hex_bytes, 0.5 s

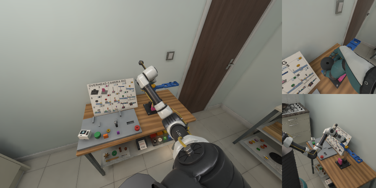R 43 398 676, -42 83 38, 69 2 73, 30, tips 14 16 124, 14 78 125, 6 45 63, -10 43 56, -22 41 51. Base. Head -41 36. Camera 710, 1 61 79, 100 -2 0

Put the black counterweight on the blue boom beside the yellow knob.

7AA80487B800800800D7C800800800800800800800800800800800800800800800800800800800800
